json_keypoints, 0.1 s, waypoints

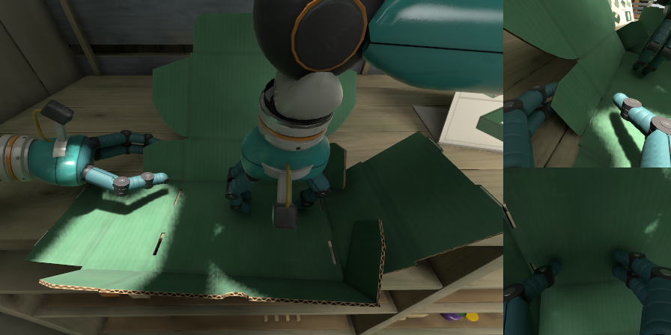R 383 -32 801, 21 2 -98, 5 100 3, 65, tips 0 -42 145, 12 40 146, -12 40 146. L 455 162 815, 36 -87 -35, -92 -38 0, 66, tips 0 42 145, 12 -41 146, -12 -41 146. Base. Head 0 42. Camera 190 0 1041, 74 0 -67, 0 -100 0
{"right": {"points": [357.5, -34.8, 918.1, 380.8, -74.5, 799.4, 385.1, 10.3, 802.3], "thumb": [0.0, -41.6, 145.4], "index": [11.5, 40.5, 146.4], "middle": [-11.5, 40.4, 146.3]}, "left": {"points": [412.0, 265.7, 857.2, 415.4, 145.2, 815.6, 494.7, 178.2, 815.4], "thumb": [0.0, 42.4, 144.9], "index": [11.5, -40.6, 146.4], "middle": [-11.5, -40.6, 146.4]}, "base": [0.0, 0.0, 0.000], "head": [-0.001, 0.734]}

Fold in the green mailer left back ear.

{"right": {"points": [357.6, -36.1, 907.2, 380.5, -76.7, 788.4, 384.9, 9.9, 791.3], "thumb": [0.0, -41.7, 146.8], "index": [11.5, 47.0, 147.6], "middle": [-11.5, 40.7, 146.3]}, "left": {"points": [353.3, 249.6, 866.2, 355.6, 130.7, 820.6, 435.0, 163.3, 820.4], "thumb": [0.0, 42.5, 144.9], "index": [11.5, -40.6, 146.5]}, "base": [0.2, -0.6, 0.001], "head": [0.011, 0.721]}
